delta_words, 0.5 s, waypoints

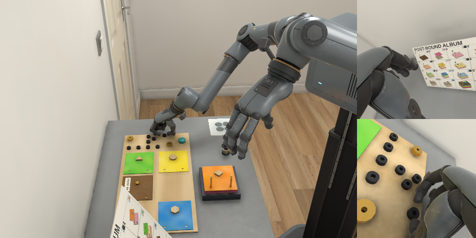R -90 1000 1302, 1 100 -1, -98 1 19, 14, tips 17 25 108, 26 67 109, 6 44 75, -13 40 67. L 139 491 635, 0 100 0, 79 0 61, 96, tips 17 13 122, 29 -106 123, 6 -107 125, -18 -107 121. Base. Camera 1858, -2 58 82, 100 3 0

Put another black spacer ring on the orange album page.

R down 6 tipaway 0 close 9t500505500i499491500m500500500r500500500 L right 0 B500500500
